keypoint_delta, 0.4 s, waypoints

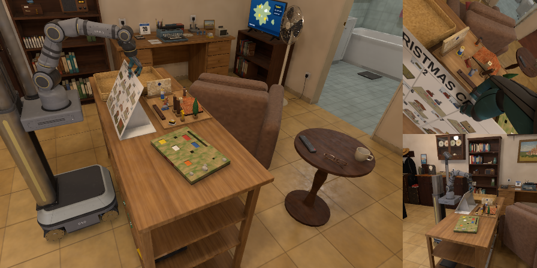R -351 509 1228, -44 88 -21, 79 48 38, 0, tips 13 34 104, 18 43 106, 5 43 105. Base. Camera 752, 2 58 82, 100 -4 0

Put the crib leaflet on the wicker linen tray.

R409446457552528523556518525t504531482i497477487m499489493 B500500500
